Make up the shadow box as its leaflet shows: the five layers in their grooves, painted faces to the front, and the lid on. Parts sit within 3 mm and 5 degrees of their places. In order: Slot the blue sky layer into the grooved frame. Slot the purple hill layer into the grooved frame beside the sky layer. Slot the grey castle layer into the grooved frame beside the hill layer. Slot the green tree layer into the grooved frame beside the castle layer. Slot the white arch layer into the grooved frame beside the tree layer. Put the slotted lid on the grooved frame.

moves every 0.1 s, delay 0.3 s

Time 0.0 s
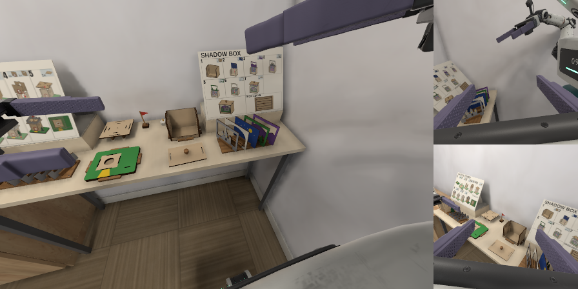C545 R525509310430535563568506573128e628499220 L456532291596507528528497404128e393587226

hold
R500497500 L500497500
R500490500e500491500 L500490500e500491500
R500482500e500482500 L500482500e500482500
R500477500e500478500 L500477500e500478501
R500476500e500479501 L500476500e499477502
R500478500e500479500 L500478500e499478501
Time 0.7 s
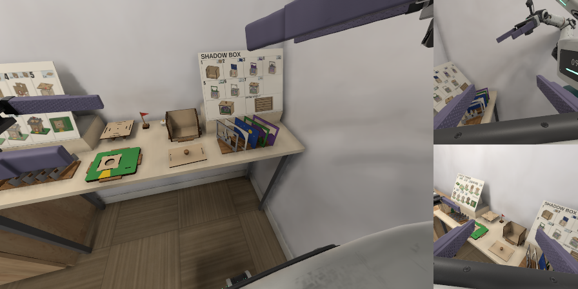C545 R525508310430535563568506573128e628499220 L456531291596507528528497404128e393586226

R500483500e500480499 L500483500e501481498
R500490500e500484499 L500490500e502487496
hold
hold
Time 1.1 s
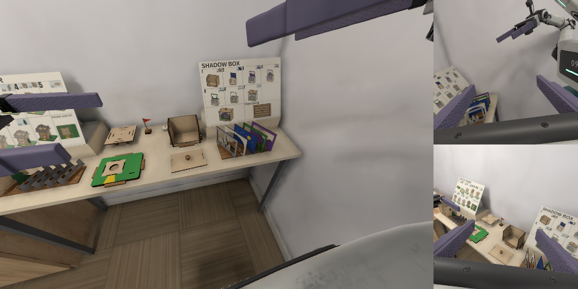C545 R525507310430535563569506573128e628500220 L456531291596507528528498404128e392587227

hold
hold
hold
B501500502
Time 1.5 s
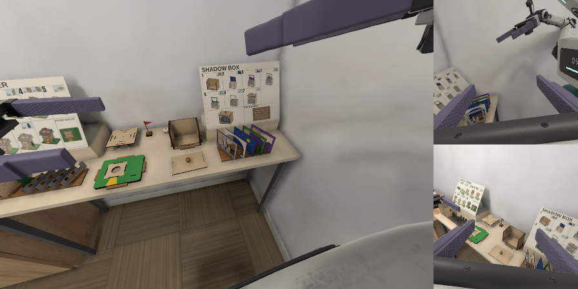C545 R525509310430535563568506573128e628499220 L456532291596507528528498404128e393587226

B504500509
B508500518
B513500527
R499500501 L499500500 B518501536
B522501545
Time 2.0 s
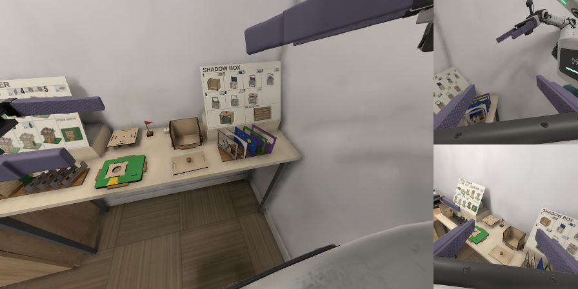C544 R525509310430535563568506573128e627499222 L456532291596507528528498404128e393587226

B525501553
B528501560
R499500500 B530502565
B533502570
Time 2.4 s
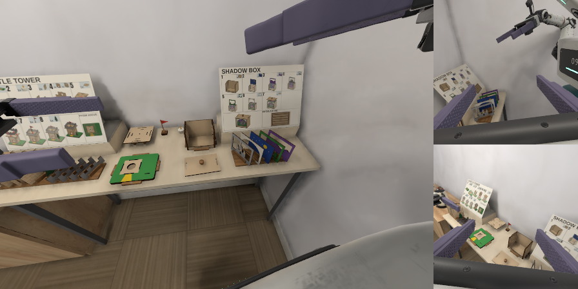C545 R525509310430535563568506573128e628499220 L456532291596507528529498404128e393587226

B535503574
L499500500 B536503577
B537503579
B537503580
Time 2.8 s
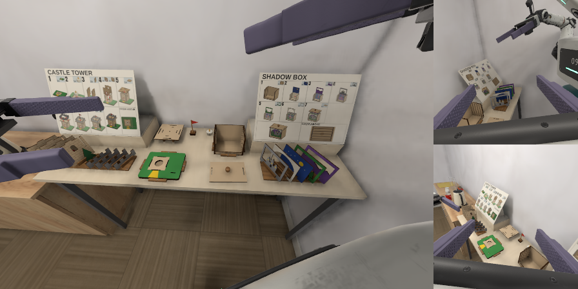C545 R524509310430535563569506573128e628499220 L456532291596507528529498404128e393587226

B537503579
B536502577
B535502574
B533502570
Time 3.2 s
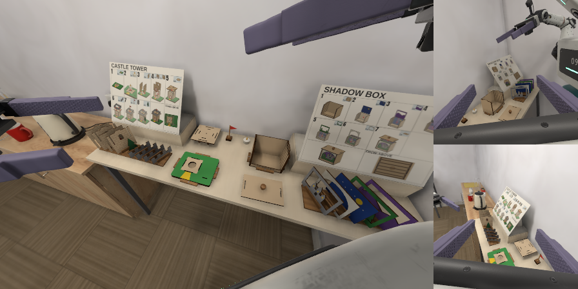C545 R524509310430535563568506573128e628499220 L455532291596507528529498404128e393587226

B530502565
B528502560
B525501553
B521501545
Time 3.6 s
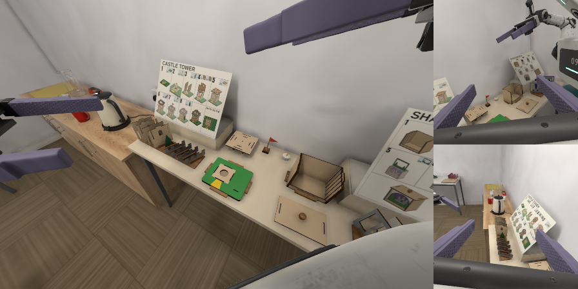C545 R524509310430535563568507573128e627499224 L455532291596507528529497404128e392587224

L501500500 B517501537
B513500528
R501500499 B509500519
B504500509
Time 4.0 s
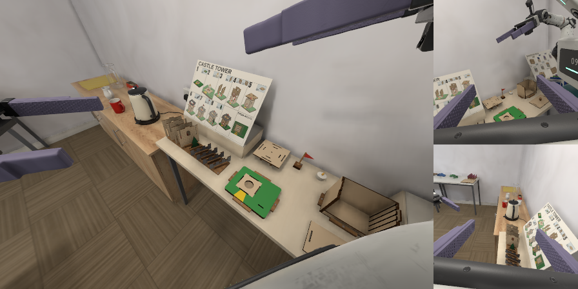C545 R524509310430535563568507573128e627499222 L455532291596507528528497404128e392587225

L501500500 B501500500
R501499499 B500500492
L501500500 B500500485
B500500477
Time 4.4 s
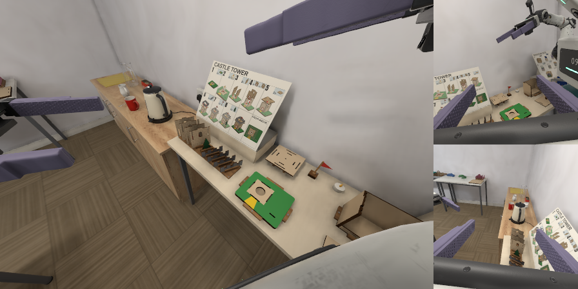C545 R525509310430535563568506573128e628499220 L456532291596507528528497404128e393587226

B500500469
L501500500 B500500462
R501500500 B500500455
B500500449
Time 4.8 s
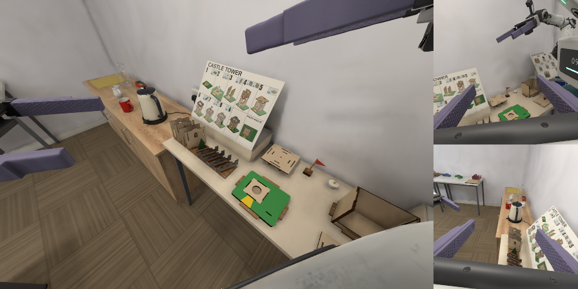C545 R525509310430535563568506573128e628499220 L456532291596507528528498404128e393587226

B500500443
B500500437
B500500432
B500500429
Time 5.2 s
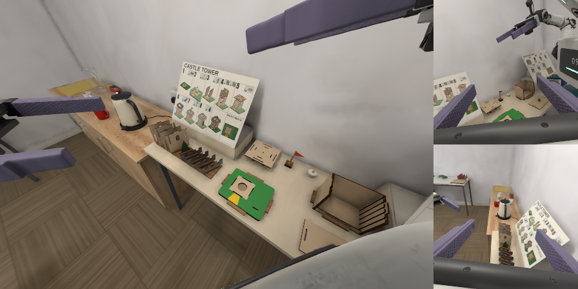C545 R525509310430535563568506573128e628500217 L456532291596507528528498404128e394587229

B500500426
B500500422
R501500500 B500500420
L501500500500500500500 B500500419
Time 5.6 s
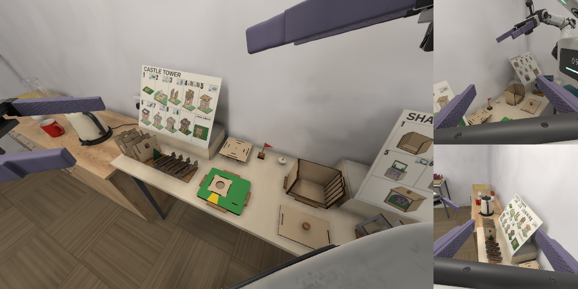C545 R525509310430535563568506573128e628500220 L456532291596507528528498404128e393587226

B500500418
B500500418
B500500420
B500500422
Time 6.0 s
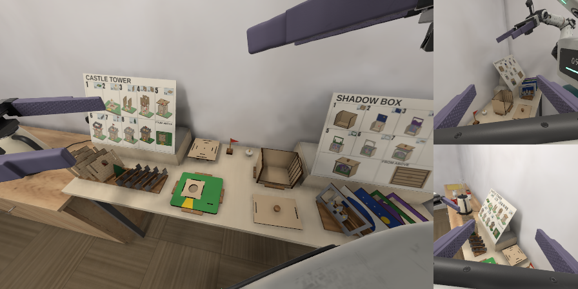C545 R525509310430535563568506573128e628500220 L456532291596507528528497404128e393587226

B500500423
B500500426
B500500430
B500500435
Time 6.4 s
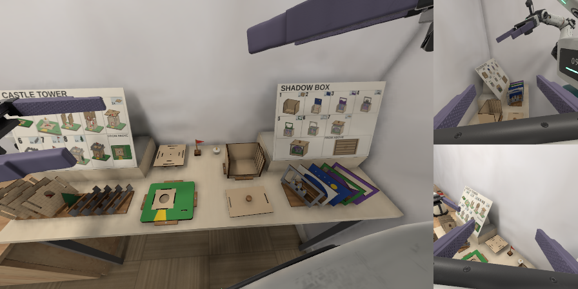C545 R525509310430535563568506573128e629500216 L456532291596507528528497404128e394587230

R499500500 L499500500 B500500440
B500500446
B500500452
B500500458
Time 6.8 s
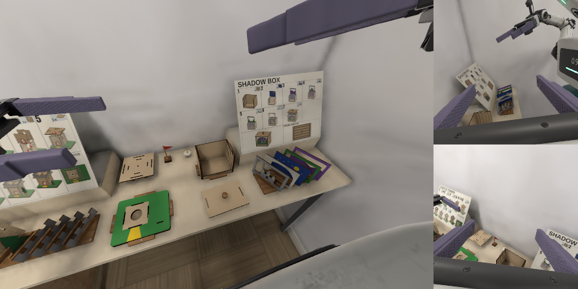C545 R525509310430535563568506573128e628500217 L456532291596507528528497404128e393587229

B500500465
B500500472
R499500500 B500500480
L499500500 B500500488
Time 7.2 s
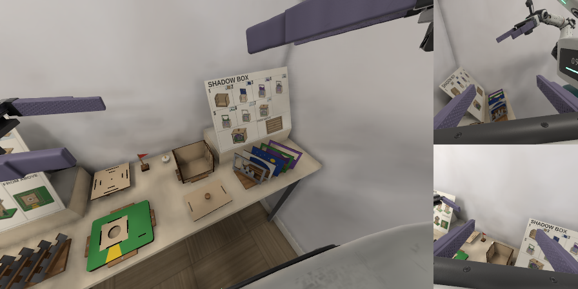C545 R525509310430535563568506573128e628500220 L456532291596507528528498404128e393587226

B500500495
hold
hold
R503506504498499502460
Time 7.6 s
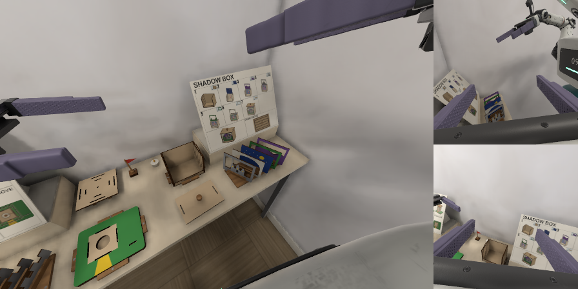C545 R525509310430535563568506573128e628499220 L456532291596507528528498404128e393587226

R507512508496497505460
R511520513493494509460
R512528516491493512500
R509534518490491513460e517539527
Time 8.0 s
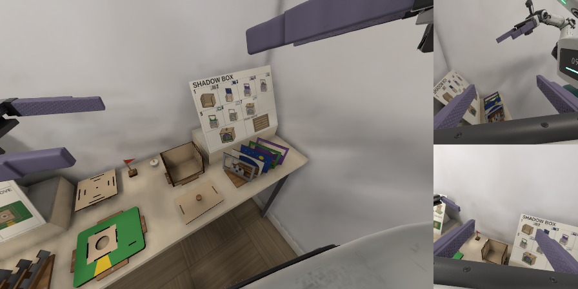C545 R525510311430535562568508573128e629500221 L456532291596507528528498404128e393587226

R505537518489489513460e511534528
R499540519490487511460e508533536
R495542520491484508460e503528546
R492545520492482500477e497523555
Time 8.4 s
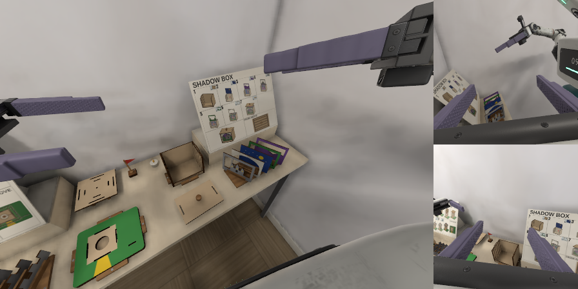C545 R529521317417529549556528578087e638517233 L456532291596507528528497404128e393587226

R492546519495481493500
R496545518497483485500
R503543517498487479500
R510542517498492476500
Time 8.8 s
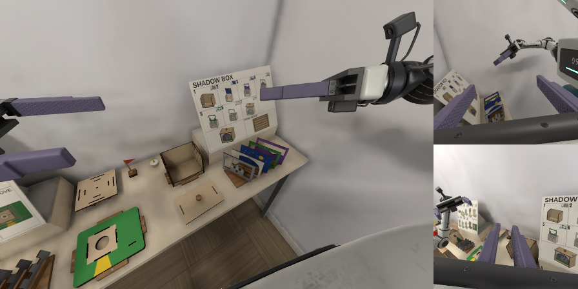C545 R528539326406524523531545584024e639530253 L456532291596507528528498404128e393587226

R515542517498495474500
R518542518499498473500
R520542518501501473500
R521541518502503474500
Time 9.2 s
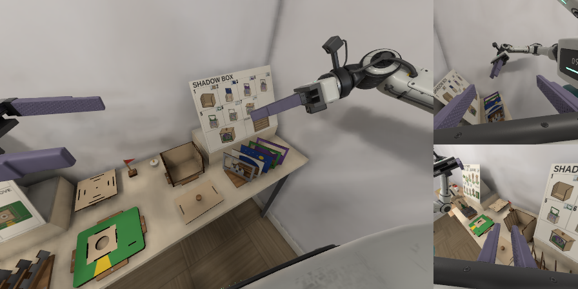C545 R529561334416554500526540588024e631540278 L456532291596507528528498404128e393587226

R521541518503504474500e487500518
R519542519505505474500
R518542519508505476500
R513540514508504482500
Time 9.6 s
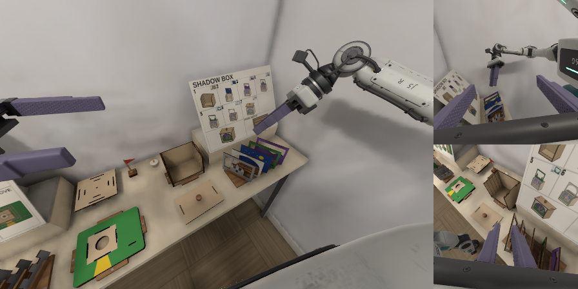C545 R537577341439579501539529588024e626542286 L456532291596507528528498404128e393587226

R507536509506503488500
R503528505503502493500
R501519502
R501510500501500500500
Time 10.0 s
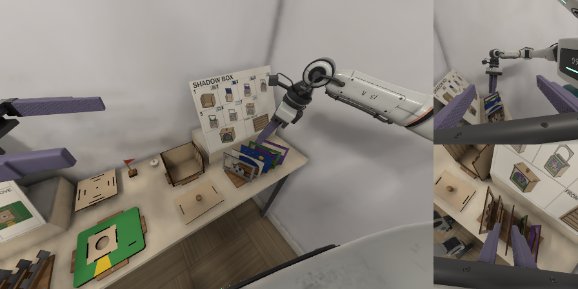C545 R545597350471595513551503586024e620544292 L456532291596507528528498404128e393587226

hold
hold
hold
R499506501
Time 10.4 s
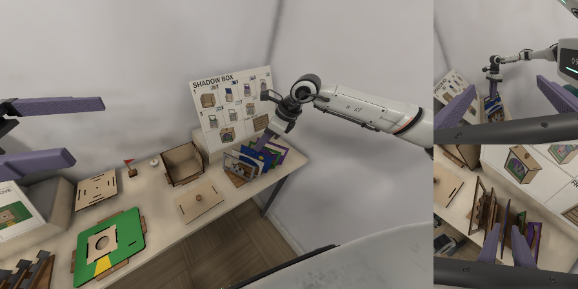C545 R545605350475596515552500585024e620546292 L456532291596507528528498404128e393587226

R499513501
R500516500
R500513500
R500507500
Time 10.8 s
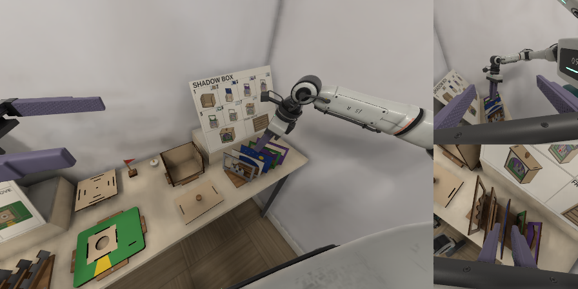C545 R545606351475596516552499585024e620546292 L456532291596507528528498404128e393587226

R500503500
hold
R500500500499500500476
hold
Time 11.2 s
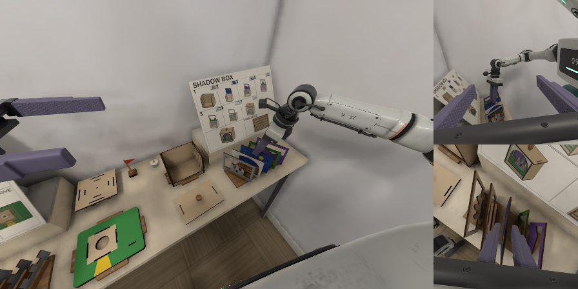C545 R545611351475596516552500585024e620548292 L456532291596507528528497404128e393587226

hold
R500500500
hold
hold
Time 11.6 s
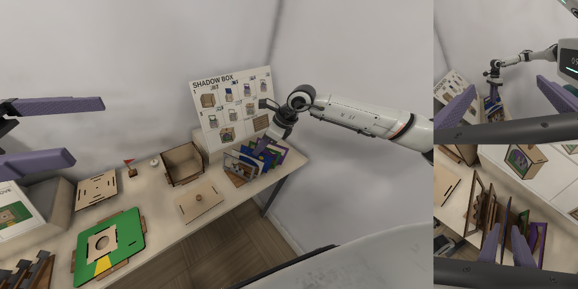C545 R545611351475596515552500585024e619548292 L456532291596507528528497404128e393587226

R500499500
R500492500
R500481500
R500469500
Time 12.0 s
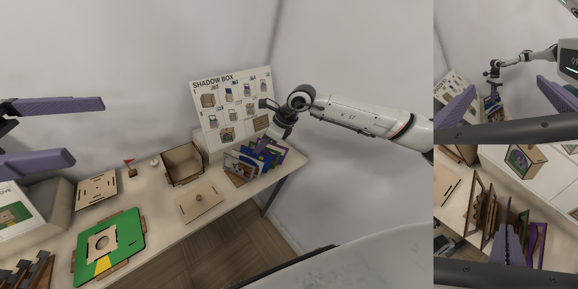C545 R545611351475596515552500585003e619548292 L456532291596507528528498404128e393587226

R500459500
R498452500
R492450499500498500500e492485510
R480456497500492500500
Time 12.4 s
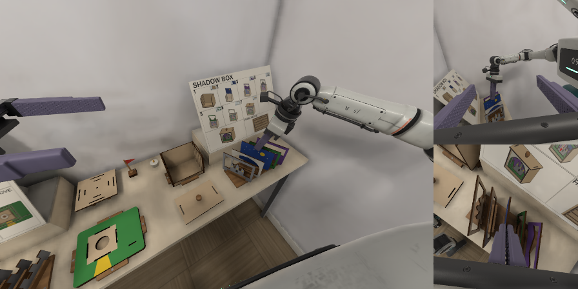C545 R545603351475596515552500585003e619546293 L456532291596507528528497404128e393587226

R468464496500487500500
R460478496500484500500
R455489496500483500500
R454497495500482500500
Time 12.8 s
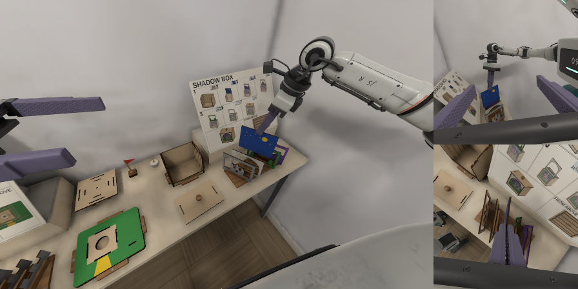C545 R541583350474596514547500588003e615540297 L456532291596507528528498404128e393587226

R454499494500482500500
R455500494501482501500
R455500495501482501500
R455500495500482501500
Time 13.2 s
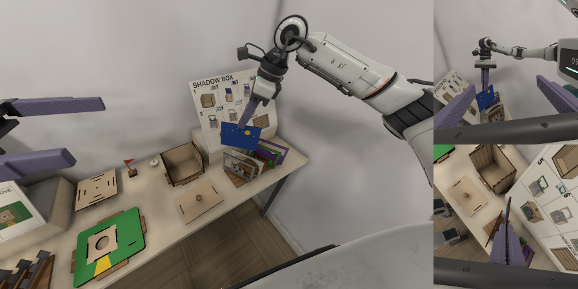C545 R522576348472596506523500597003e601539308 L456532291596507528528497404128e393587226

R454500494500482500500
R454500495501482500500
R454499497501482501500
R454499502501483501500
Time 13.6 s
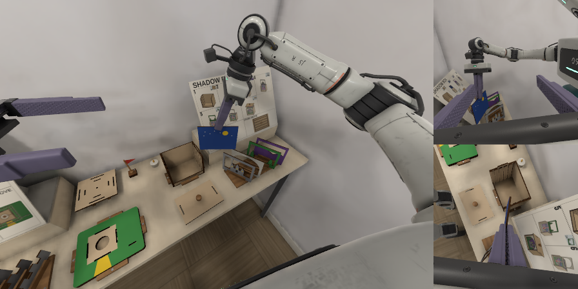C545 R499576345471596497492501600003e579538316 L456532291596507528528497404128e393587226

R454500509501484501500
R459501514501487500500
R466501518501490500500
R472501518501493501500
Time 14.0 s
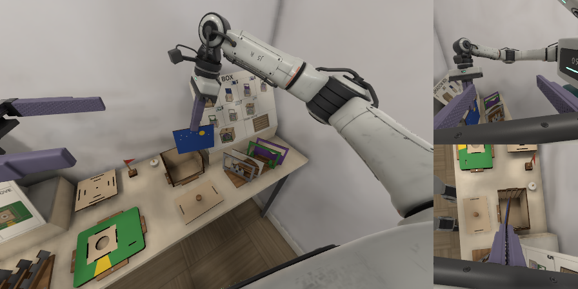C545 R479576345473596489465500594003e556535317 L456532291596507528528498404128e393587226

R479506515501495501500
R487510511501497500500
R495511506501499500500
R499508502
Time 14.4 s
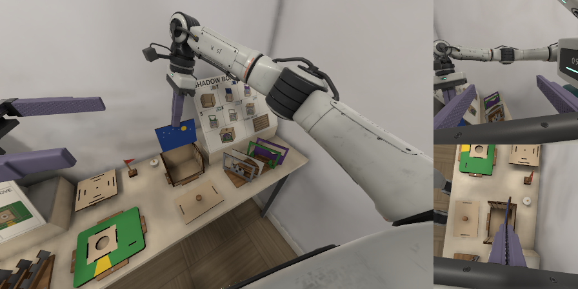C545 R465577351474595485451501587003e534530312 L456532291596507528528498404128e393587226

R501504501
hold
R500500500
hold
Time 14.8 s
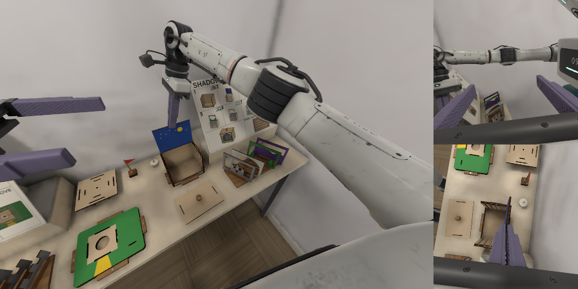C545 R462581353475596485449500586003e531530310 L456532291596507528528498404128e393587226

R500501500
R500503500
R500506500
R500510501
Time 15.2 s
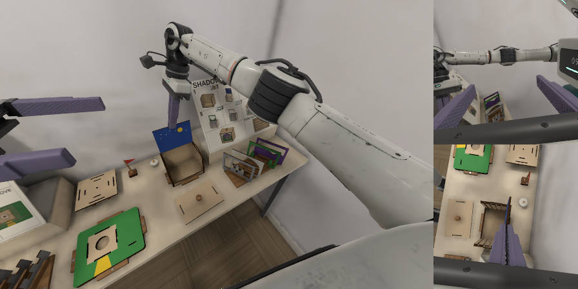C545 R462581353475596485450500586003e531531311 L456532291596507528528497404128e393587226

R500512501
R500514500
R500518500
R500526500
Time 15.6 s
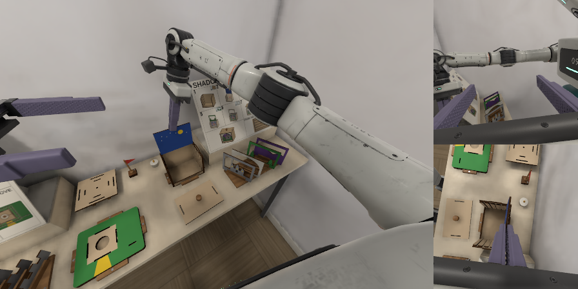C545 R462584353475596485450500586003e532532311 L456532291596507528528497404128e393587226

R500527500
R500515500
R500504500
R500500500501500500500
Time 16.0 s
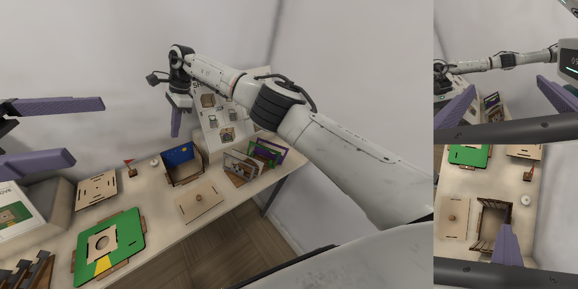C545 R462595353475596485450500586000e533538312 L456532291596507528528497404128e393587226

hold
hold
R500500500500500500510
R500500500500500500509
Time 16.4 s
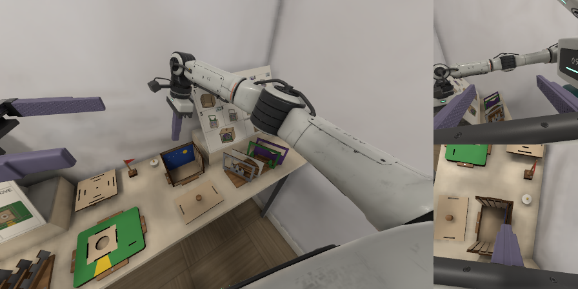C545 R462596353475596486449499586000e534539312 L456532291596507528528498404128e393587226

hold
hold
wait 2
R500498500
R500490500
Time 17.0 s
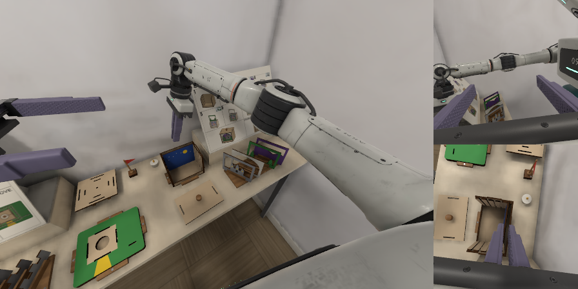C545 R462596353475596486450499586008e534539312 L456532291596507528528497404128e393587226

R501480499500500500516
R506472495500502500500
R513472490500504501500
R521481485500507501500
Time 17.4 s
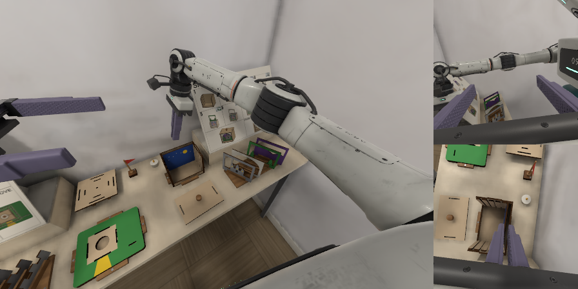C545 R462593353475596486450499586008e534538312 L456532291596507528528497404128e393587226

R528492481499509501500
R533498479499511501500
R541501481499514502500
R548505487499515502500
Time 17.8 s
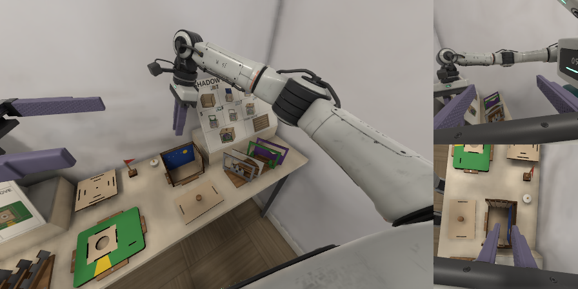C545 R471583347472595489458498591024e552537317 L456532291596507528528498404128e393587226

R552509497498516502500
R552511505498516502500
R551512511498515501500
R550513513499515501500
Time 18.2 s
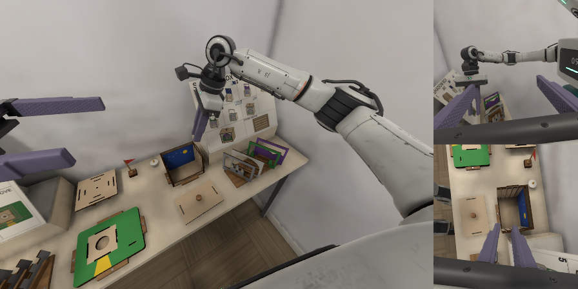C545 R491585342467594497480497598024e579543316 L456532291596507528528498404128e393587226

R551513514499515502500
R551513514499515502500
R551513514500515501500
R551512514500515501500
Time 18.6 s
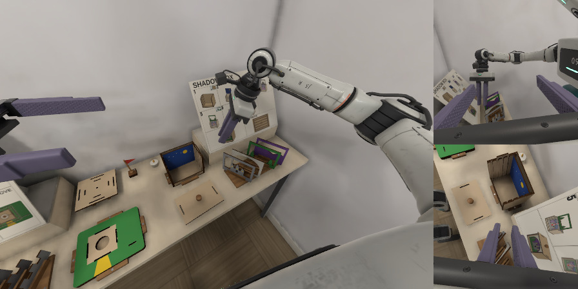C545 R510590347465594503501498600024e595545310 L456532291596507528528497404128e393587226

R551512515500515502500
R551512515500515502500
R551513514500515501500
R548513513500514501500
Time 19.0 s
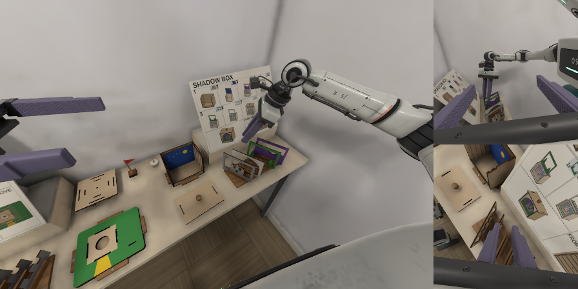C545 R536596354464592512527498596024e615547297 L456532291596507528528498404128e393587226

R544514512500512501500
R537514510500509501500
R526512507500506501500
R516508504500504500500
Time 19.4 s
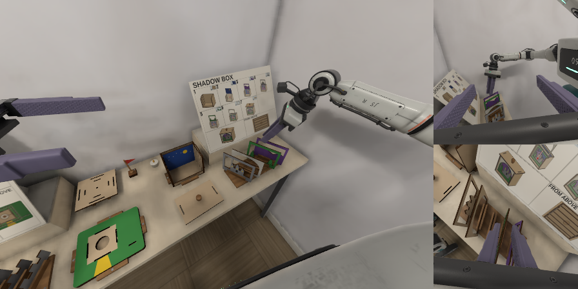C545 R557602360465592519547499589024e625545286 L456532291596507528528498404128e393587226

R507503502
hold
hold
R499508500
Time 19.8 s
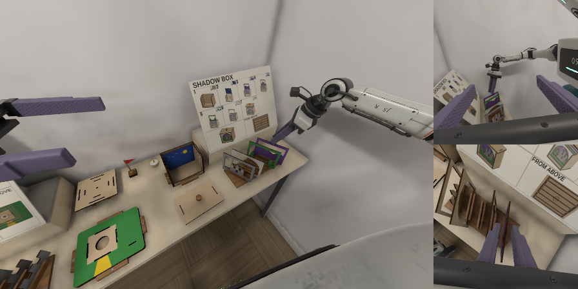C545 R565605362465591521552500585024e627545283 L456532291596507528528498404128e393587226

R499516500
R500518500
R500515500
R500509500
